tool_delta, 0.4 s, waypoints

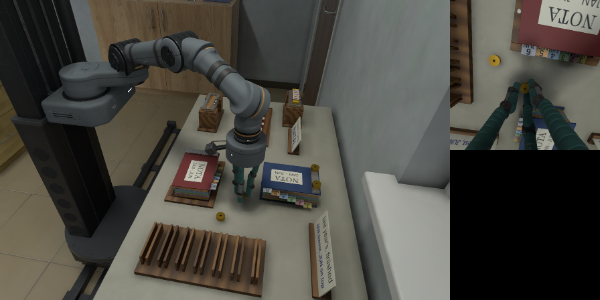R 59 624 591, -1 100 0, -68 0 73, 23. Base. Camera 655, 1 62 78, 100 -2 0

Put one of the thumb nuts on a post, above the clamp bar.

R502515421500500479492 B500500500
